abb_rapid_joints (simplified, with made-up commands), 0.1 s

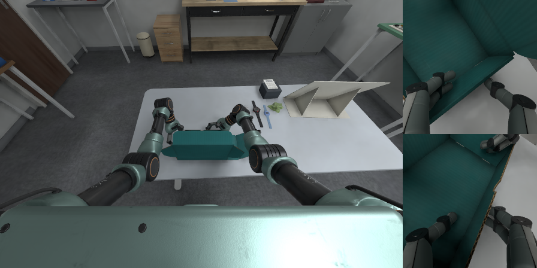R joints 39 -3 37 37 -83 -41, 572 -60 28, -10 63 -77, 83 48 29, 45, tips 0 -31 145, 12 31 147, -12 31 147. L joints 34 -6 56 9 -111 -29, 503 132 55, -37 -21 -91, -78 60 18, 52, tips 0 34 145, 12 -33 147, -12 -38 146. Torso joints 743. Base. Head 0 57. Camera 120 0 741, 54 0 -84, 0 -100 0
T_ROB_R: MoveAbsJ [39.2,-2.9,36.9,37.3,-83.3,-40.5], v10, fine, tool0;
T_ROB_R: g_MoveTo 44.6;
T_ROB_R: Set_thumb [0.0,-31.2,145.2];
T_ROB_R: Set_index [11.5,30.5,146.6];
T_ROB_R: Set_middle [-11.5,30.5,146.7];
T_ROB_L: MoveAbsJ [34.1,-6.3,56.1,9.2,-111.1,-29.3], v10, fine, tool0;
T_ROB_L: g_MoveTo 52.4;
T_ROB_L: Set_thumb [0.0,34.2,145.2];
T_ROB_L: Set_index [11.5,-32.8,146.6];
T_ROB_L: Set_middle [-11.5,-37.9,145.5];
Set_torso [742.9];
Set_base [0.0,0.0,0.0];
Set_head [-0.1,57.3];

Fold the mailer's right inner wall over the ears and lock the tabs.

T_ROB_R: MoveAbsJ [39.2,-2.8,35.3,37.5,-81.4,-42.3], v80, fine, tool0;
T_ROB_R: g_MoveTo 49.1;
T_ROB_R: Set_thumb [0.0,-36.6,147.0];
T_ROB_R: Set_index [11.5,29.0,146.4];
T_ROB_R: Set_middle [-11.5,31.2,146.3];
T_ROB_L: MoveAbsJ [36.7,-6.9,51.8,7.3,-112.0,-26.0], v200, fine, tool0;
T_ROB_L: g_MoveTo 59.9;
T_ROB_L: Set_thumb [0.0,39.2,145.2];
T_ROB_L: Set_index [11.5,-37.8,146.6];
T_ROB_L: Set_middle [-11.5,-40.9,145.5];
Set_base [0.1,0.0,0.0];
